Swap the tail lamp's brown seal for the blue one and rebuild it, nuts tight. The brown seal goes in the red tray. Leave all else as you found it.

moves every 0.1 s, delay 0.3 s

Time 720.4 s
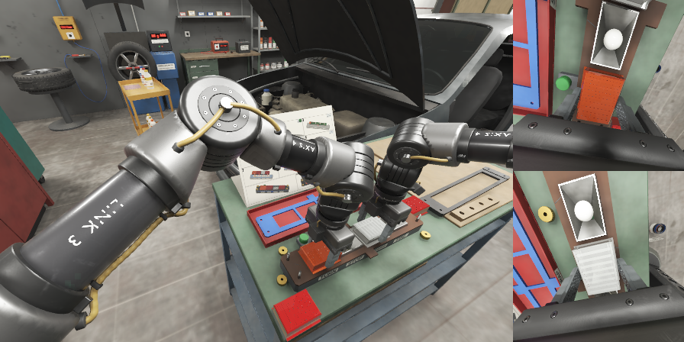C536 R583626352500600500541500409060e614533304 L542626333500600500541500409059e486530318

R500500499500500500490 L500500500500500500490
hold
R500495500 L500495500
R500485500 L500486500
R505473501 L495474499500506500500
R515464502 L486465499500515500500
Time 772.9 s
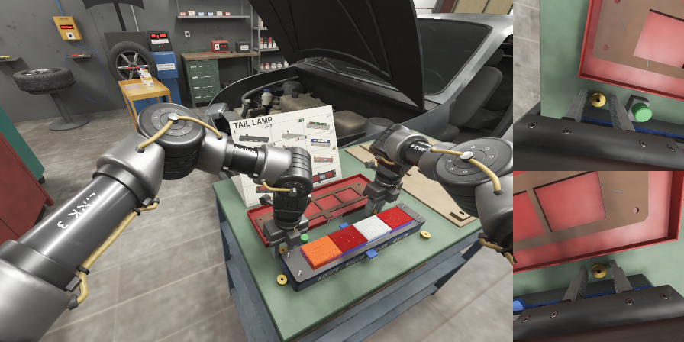C536 R599637379500600500591500542040e590552318 L519638342500600500591500542040e464543332

hold
hold
hold
hold
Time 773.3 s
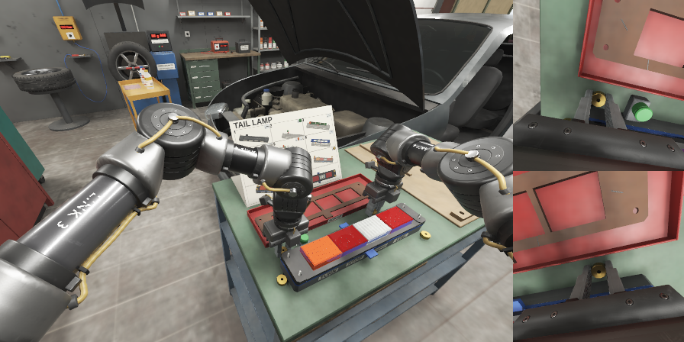C536 R599638379500600501591500542023e591551317 L519638342500600500591500542023e464543332

hold
R500498499 L500498500
R500490499 L499489500
R500477500 L500476500
R502459499500497500500 L500458498500496500500
R506447497499492500500 L502446495500490500500e498459491
R524452494499474500500e507471494 L505452488500471500500e501463490
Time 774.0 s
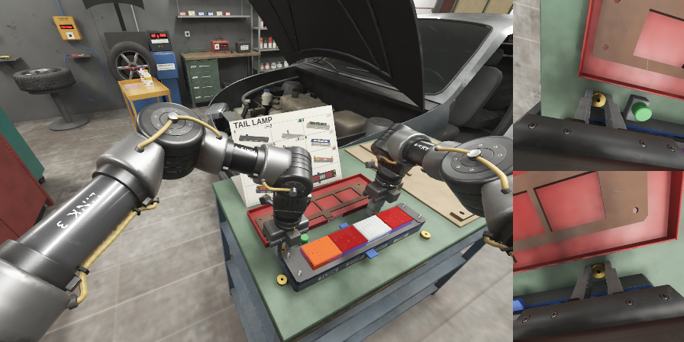C536 R599637379500600500591500542023e591550317 L519637342500600500591500542023e464542332

R543468490500455500500e514484493 L509470481500451500500e506476491
R553486489500446500500e521497493 L511488476499440500500e509492495
R550497490500449500500e516508496 L513497478499441500500e510496496
R538503493500460500500e508516500 L512500478499441500500e511498496
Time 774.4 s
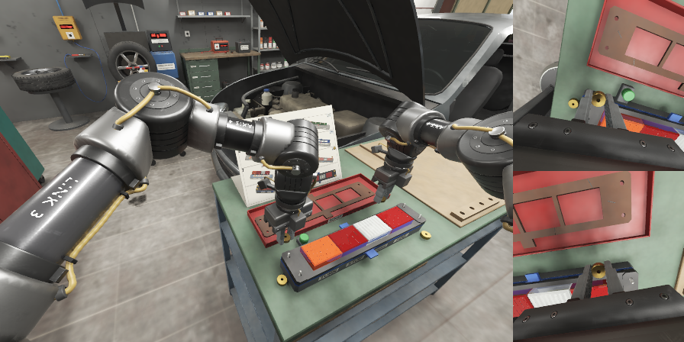C536 R603620379500600500585500553023e592539316 L520620340500600500584499555023e463530329

R522507495500476499500e504516501 L511500477500438500500e512497495
R508507498500489499500e501510501 L510499475500435500500e512500495
R502505499 L510499475500436500500e513497494
R501502500500499500500 L509502480499448500500e510500496
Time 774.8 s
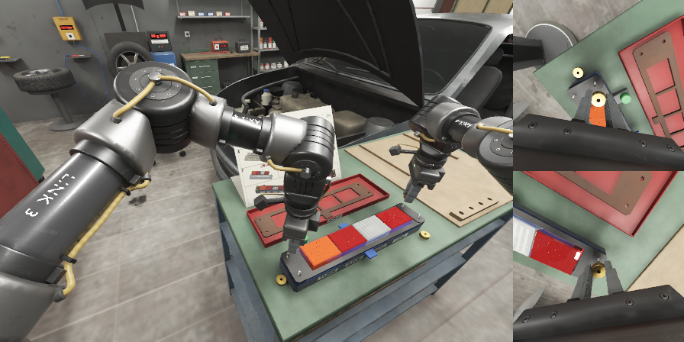C536 R620617375499600500536500593023e598541313 L524617332500600500523500597023e465528328

R500500500 L507506487500467500500e507502498
L503507494500484500500e503504500
hold
L499501500
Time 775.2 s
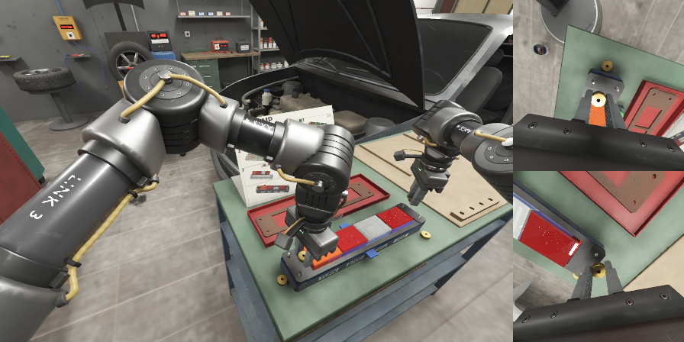C536 R623619374500600500527500596023e599544314 L528617323500600500447500585023e471527326

hold
hold
hold
R496501501500494500500 L497501498500496500500
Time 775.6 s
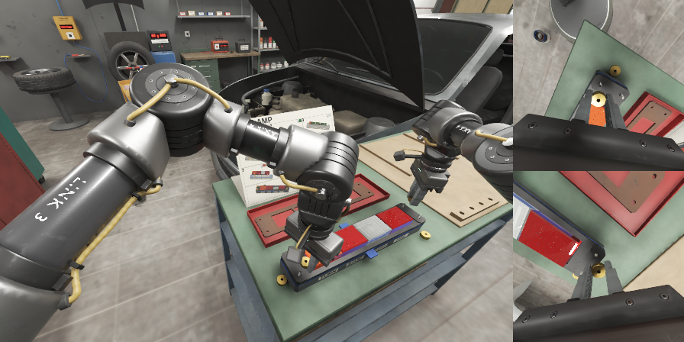C536 R623619374500600500527500596023e599543314 L529619321500600500435500576023e472528325

R491502501500489500500 L494503495500492500500
R488503501500486500500 L492504494500489500500
R489504501500487500500 L492504494500490500500
R494505501500492500500 L495504496
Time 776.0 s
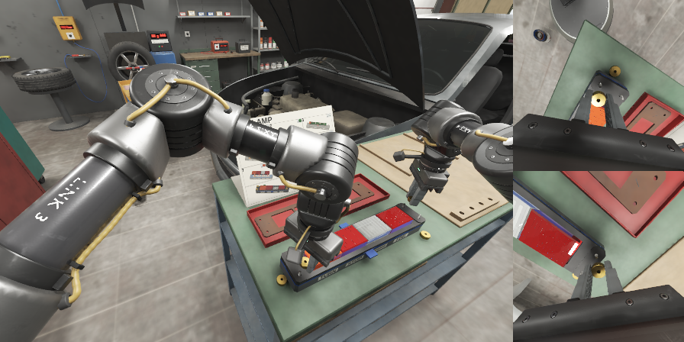C536 R622619375500600500523500597023e599543314 L528619321500600500433500574023e471528326

R498505501 L498505498
R500505500 L500505499
R500505499 L500506500
R500508499 L499508500
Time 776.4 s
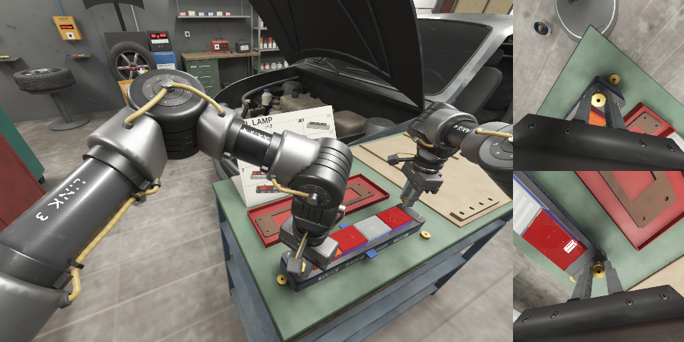C536 R619621375500600500509500600023e599542313 L526621319500600500426500567023e470530327

R500509500 L499509500
R500507500 L500507500
L500503500
hold
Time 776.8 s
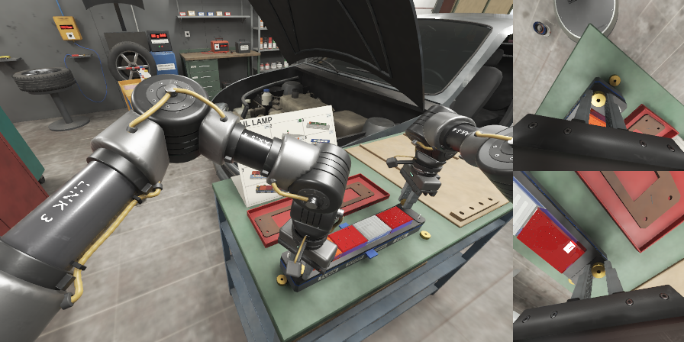C536 R619624375500600500509500600023e599544314 L526624319500600500426500567023e470532328

hold
R500502500500523500500 L500501500500524500500
R500502501500547500500 L500501500500549500500e502489496
R500502501500565500500e487519507 L500501500500566500500
R500502501500567500500e490514506 L500501500500568500500
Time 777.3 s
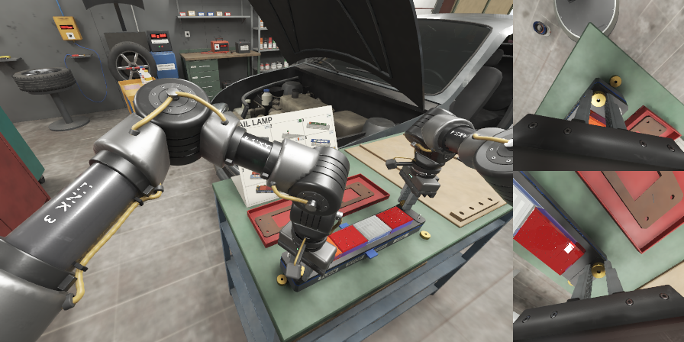C536 R619624375500600500509500600023e599544314 L526625319500600500426500567023e470533328

R501502500500567500500e496506501 L500501500500568500500
R501502500500567500500e500502500 L500501500500568500500
R501502500500567500500e500501499 L500501499500567500500
R501502500499568500500e499500500 L500501499500568500500
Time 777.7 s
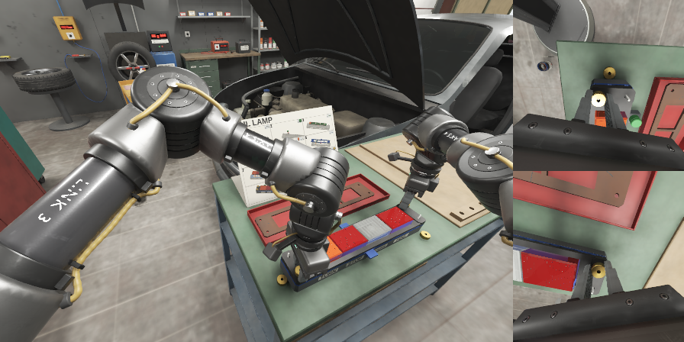C536 R619624375500600500571500571023e596549316 L526625319500600500488500599023e471528326

R501502499499567500500e499501500 L500501499500569500500
R501502499500567500500e501501499 L500501499500568501500
R501502499500567500500e501501499 L499501499500569501500
R500502499500567500500e500501500 L499501499500568500500e503494496
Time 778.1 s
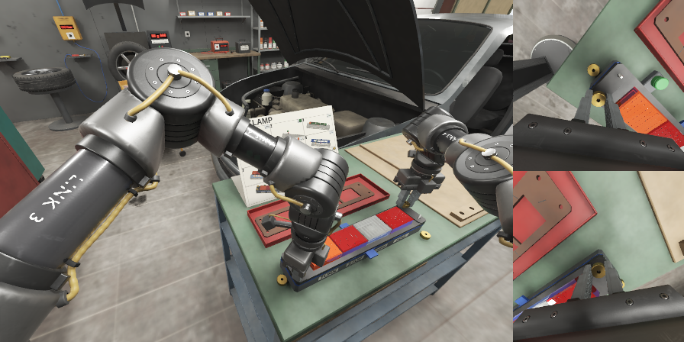C536 R620624376500600500600500492023e596549316 L526625319500600500568500573023e473523323

R500502499500567500500e502500500 L499501499500568500500
R500502499500567500500e502499499 L499501499500567500500e500502501
R500502499500567500500e503498499 L499501499500568500500e499503502
R500502499500567500500e502499499 L499501499500568500500e498504503
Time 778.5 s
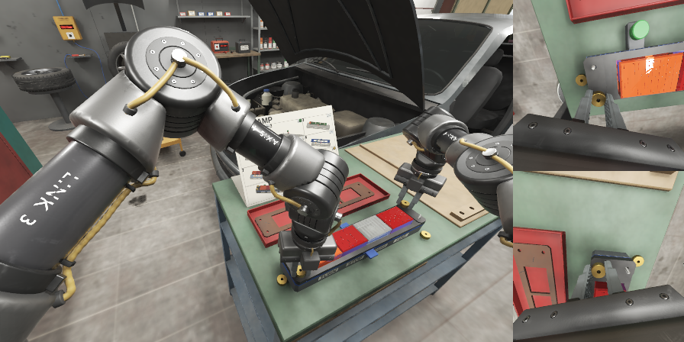C536 R620624375500600500559500420023e596549316 L526625319500600500600500493023e475518320

R499502499500568500500e502500499 L499501499500569500500e500501501
R499502499500567500500e501501500 L499501499500568500500e500501500
R499502499500567500500e501501500 L499501499500568500500e500501500
R499502499500567500500e501501500 L499501499500568500500e500500500
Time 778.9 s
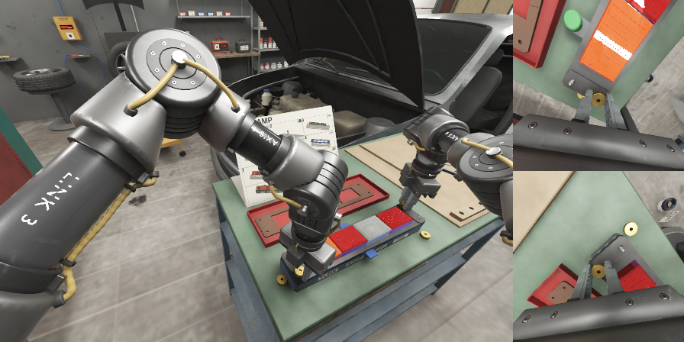C536 R620625375500600500478500402023e596549315 L526625319500600500558500419023e475518320

R499502499500567500500e501501500 L499501500500568500500e499502502
R499502500500567500500e501501500 L499501500500568500500e500501501
R499502500500568500500e500501500 L499501500500568500500e499502501
R499502500500567500500e500502500 L499501500500568500500e501499499
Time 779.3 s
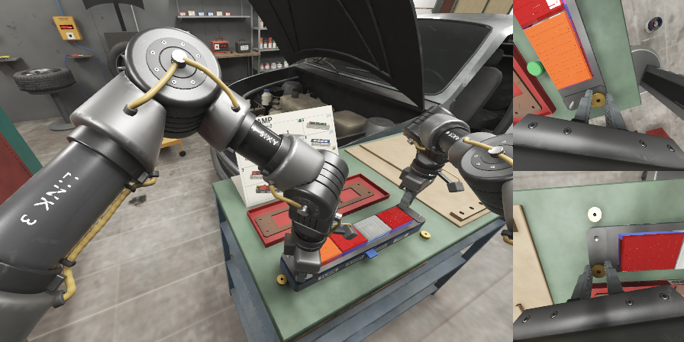C536 R620624375500600500411500454023e597549315 L526625319500600500474500403023e475518320

R499502501500567500500e499502501 L499501500500568500500
R499502501500564500500 L499501500500565500500
R499502500500543500500 L499501500500543500500
R500502500500521500500 L499501500500520500500
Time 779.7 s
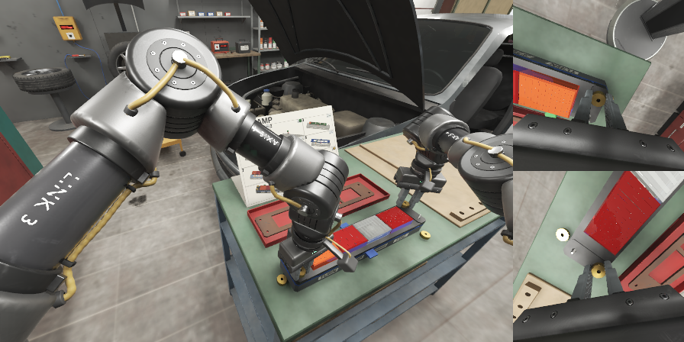C536 R619624375500600500407500537023e596549315 L526625319500600500409500458023e475518320

hold
R500502500
hold
hold
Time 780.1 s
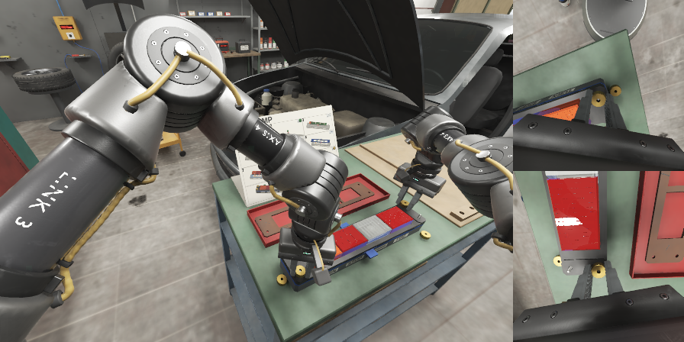C536 R619624375500600500444500583023e594551316 L526625319500600500402500518023e476515318

R500502500500500500511 L499501500500499500511
hold
hold
hold
hold
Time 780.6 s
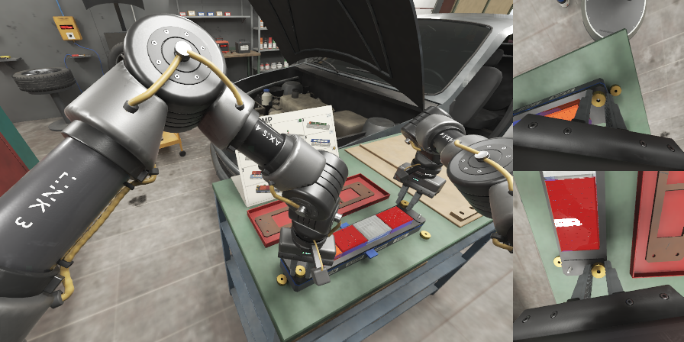C536 R619624375500600500444500583024e594551316 L526625319500600500402500518023e476515318

hold
R500499500500487500500 L500499500500487500500
R500499500500465500500 L500500500500465500500
R500500500500445500500 L501500500500445500500
R500500500500437500500 L500500500500437500500
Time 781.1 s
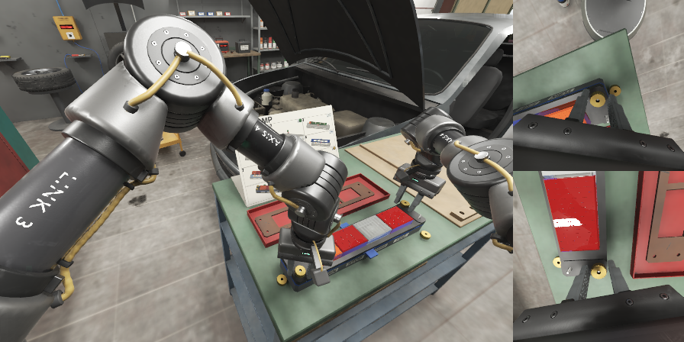C536 R619625375500600500444500583034e594551316 L526625319500600500402500518034e476515318

R500500500500435500500e509488496 L500500500500435500500
R500499500500435500500e504495499 L500500500500435500500
R499500500500435500500e501500500 L500500500500435500500
R500500500500435500500e501500500 L500500500500435500500
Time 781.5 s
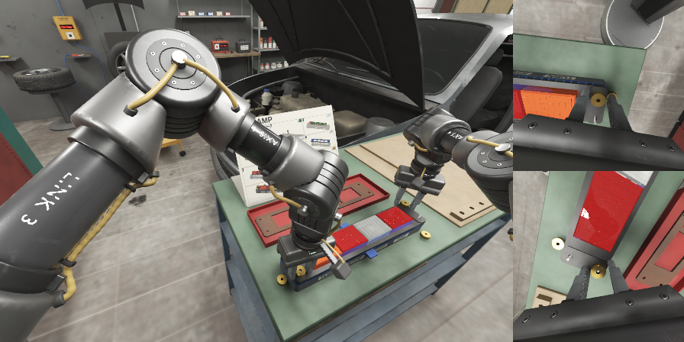C536 R619625375500600500408500539034e598546314 L526625319500600500408500461034e474519321

R500501500500435500500e500501500 L500500500501435500500
R501500500500436500500e500500500 L500500500500435500500
R500500500500435500500e498501500 L500500499500435500500
R500499500500435500500e500500500 L499500500500435500500
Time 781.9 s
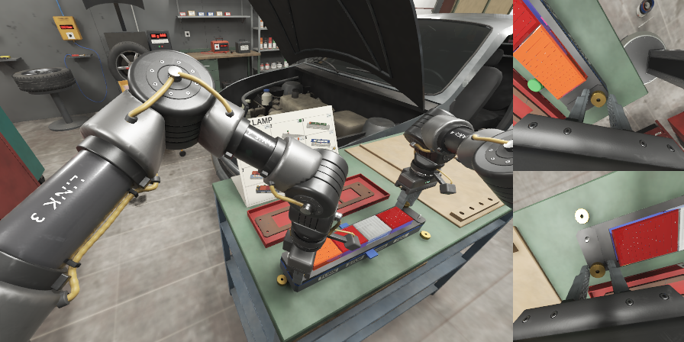C536 R619625375500600500410500456034e599545314 L526625319500600500469500405034e472525324

R500499500500435500500e500500500 L499500500500435501500
R500499500500435500500e500499500 L500500500500435500500
R500500499500435500500e500500500 L500500500500435500500e500503501
R500500500500435500500e500500500 L500500500500435500500
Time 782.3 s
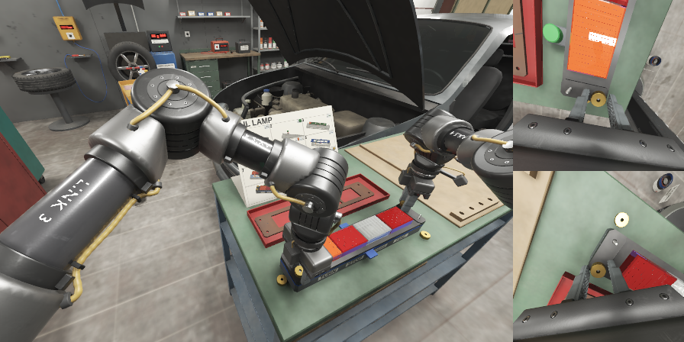C536 R619625375500600500473500404034e599545314 L526625319500600500550500413034e470530327

R500500500500435500500e500500500 L500499500500435500500e502500499
R500499500500435500500e500500500 L500499499500435500500e502499499
R500500500500435500500e500500500 L500499500500435500500
R500500500500434500500e501500500 L500500499500434500500e501497499
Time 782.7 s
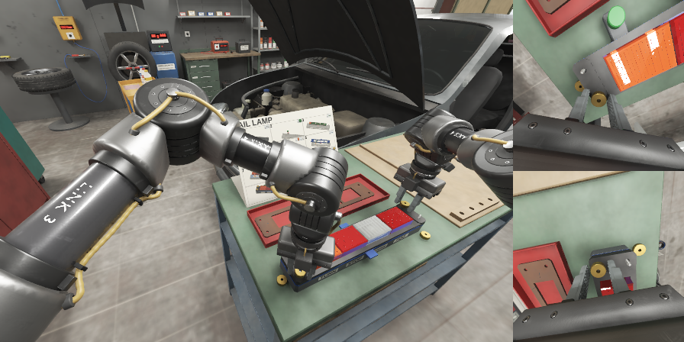C536 R619625375500600500554500416034e599545314 L526625319500600500598500480034e470533328

R500500500500434500500e499500500 L500500500500434500500
R500499500500435500500e500500500 L500500500500435500500e501499500
R500500499500435500500e500501500 L499500500500435500500e500500500
R500500500500435500500e501500500 L499500500500435500500
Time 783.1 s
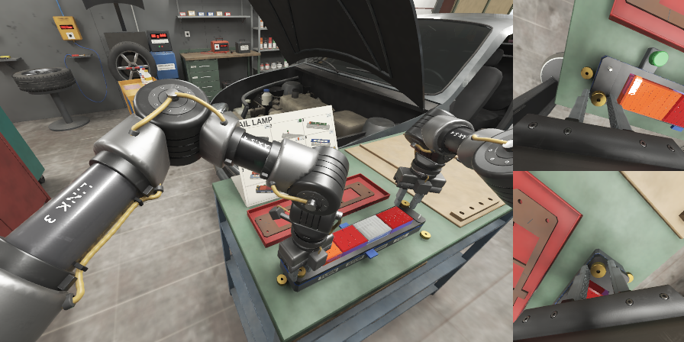C536 R619625375500600500599500484034e599545314 L526625319500600500580500560034e470533328

R500500500500435500500e501500500 L500499500500435500500e500497499
R500499500500434500500 L500500500500434500500
R500499500500447500500 L500500500500447500500e500501500
R500499499500469500500 L500500499499469500500
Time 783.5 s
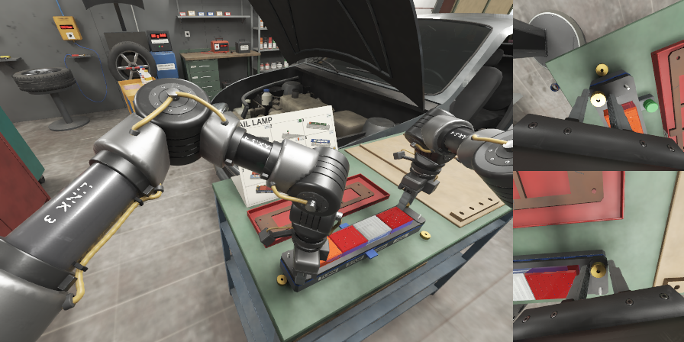C536 R619625375500600500578500563034e599545314 L526625319500600500509500600034e470533328

R500500500
hold
hold
hold
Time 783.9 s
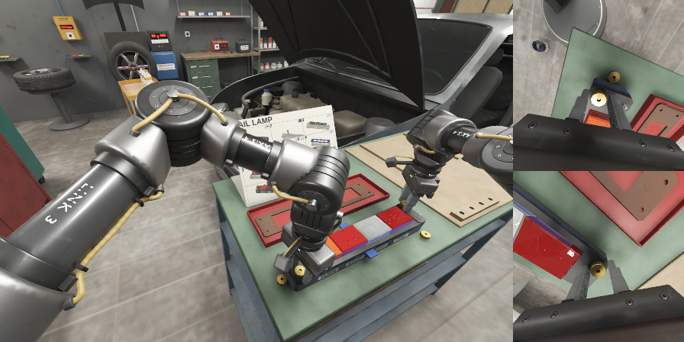C536 R619625375500600500521500598034e600542313 L526625319500600500444500583034e470534328

hold
hold
L499500499
hold
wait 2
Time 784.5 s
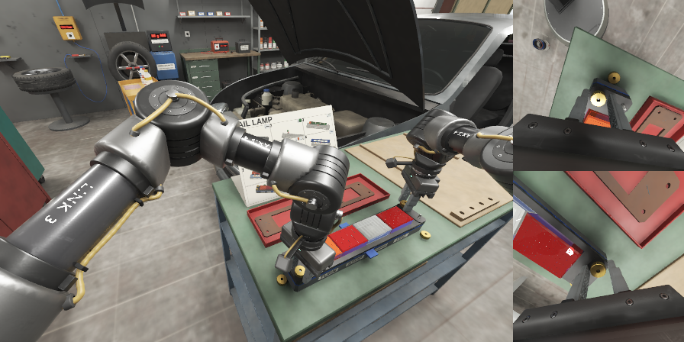C536 R620625375500600500520500598034e600542313 L526624319500600499443500582034e470534328

R500500500500500500466 L500500500501500500466
hold
hold
hold
R500499500
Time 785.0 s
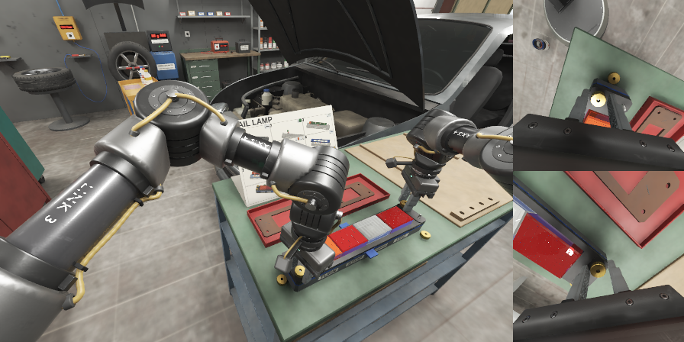C536 R620625375500600500520500598034e600542313 L526625319500600500443500582034e470534328

hold
R500499500500504500500 L500500500500504500500
R500499500500523500500e496510504 L500500500500523500500
R500499500500546500500 L500500500500546500500
R500499500500561500500 L500500500500561500500
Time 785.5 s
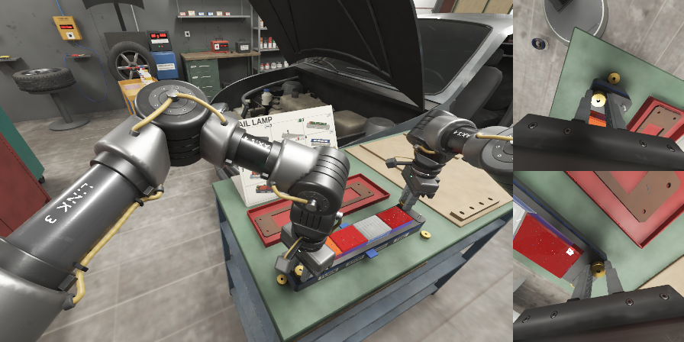C536 R620625375500600500520500598023e600542313 L526625319500600500443500582023e470533328

R500499500500565500500e490514505 L500500500500565500500e503486495
R500499500500566500500e494507503 L500500500500566500500
R500499500500565500500e499501501 L500500499500565500500
R500499500500565500500e499500500 L500500499500565500500
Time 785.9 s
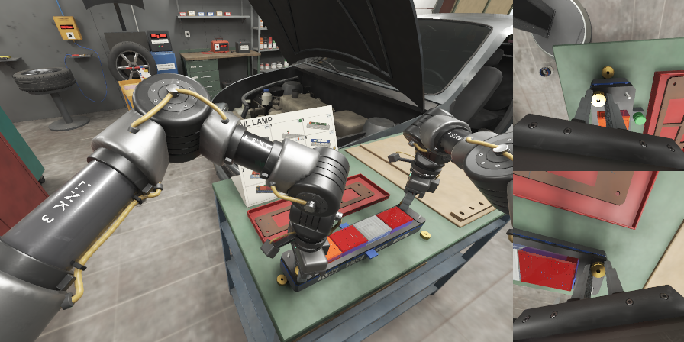C536 R620625375500600500570500572023e598547315 L526625319500600500497500600023e470531327

R500499501500566500500e500499500 L500500499500566501500
R500499501500566500500e499500501 L500500499500566501500
R501499501500565500500e500499500 L500500499500565501500
R501499500500566500500e500500500 L500500499500565500500
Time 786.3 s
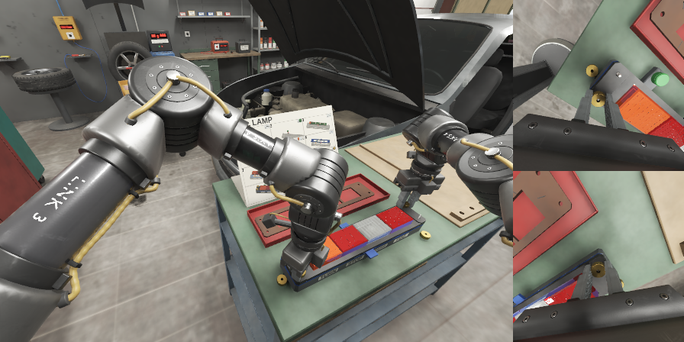C536 R619625375500600500600500495023e596549315 L526625319500600500573499569023e471526325

R501499500500565499500e500500501 L499500499500565501500
R501499500500566499500e500500500 L499500498500566501500e505492494
R501499500500565499500e500499500 L499500499500566501500
R501499500500565499500e500500500 L499500499500565501500e500500500
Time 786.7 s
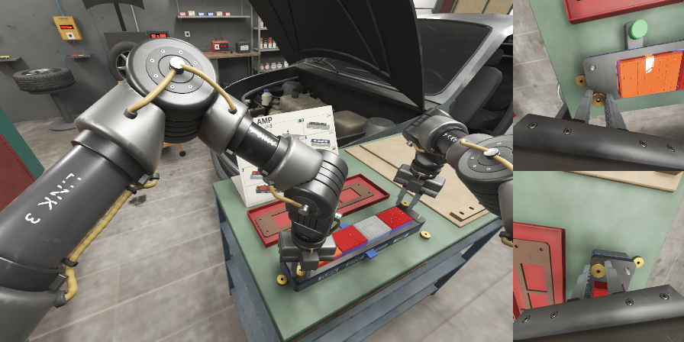C536 R619625375500600500563500422023e596549315 L526625320501600500600499491023e474521322

R501499500500565500500e500500500 L498500499500565501500
R501499500500566500500e500500500 L498500499500565501500e498503503
R501499500500566499500e500499500 L498500499500566500500
R501499499500565499500e500500500 L498500499500565500500e498503502
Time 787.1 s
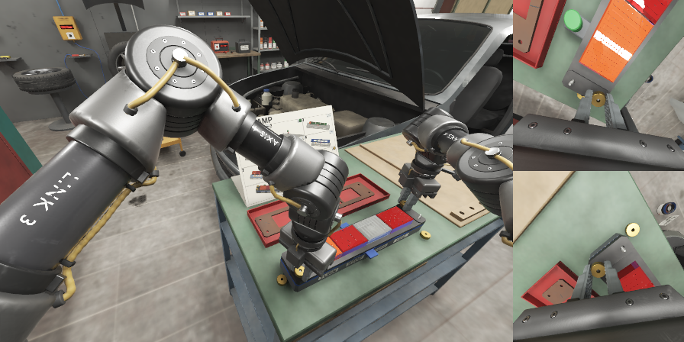C536 R619625375500600500473500404023e596549315 L526625319500600500551500414023e475518320

R501499499500565500500e501500499 L498500499500565501500
R501499499500565500500e500500500 L498500500500565501500e499502502
R501499499500566500500e500500499 L498500500501565500500
R500499499500565500500e500499500 L498500500500565500500e498503502
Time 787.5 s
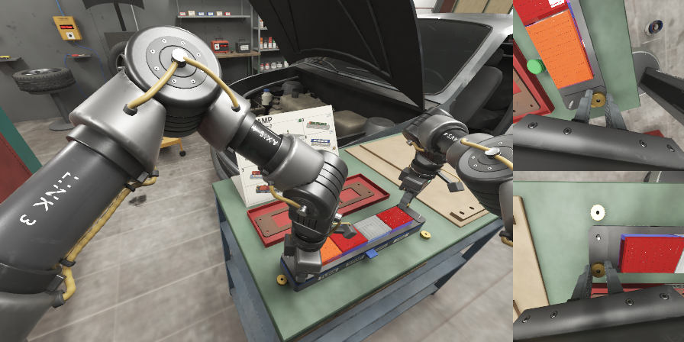C536 R619625375500600500415500447023e596549315 L526625319500600500479500402023e475518320

R500499500500565500500e500499500 L498500500501565500500e499500500
R500499500500565500500e495505502 L499500500501565500500
R500499500500561500500 L499500500501561500500
R500499500500542500500 L499500500500541500500
